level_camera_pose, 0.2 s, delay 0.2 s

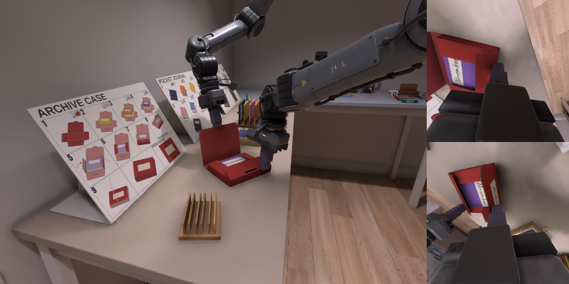R 6 249 766, 17 95 -27, -50 32 80, 0. L 143 328 629, -9 99 14, 53 16 -83, 0. Base. Camera 365, -1 37 93, 100 4 0
R502562442517595473450532580000 L536582407491599514553516417000 B500500500

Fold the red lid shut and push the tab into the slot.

R503576439527586456455552573000 L536583407492599513552516416001
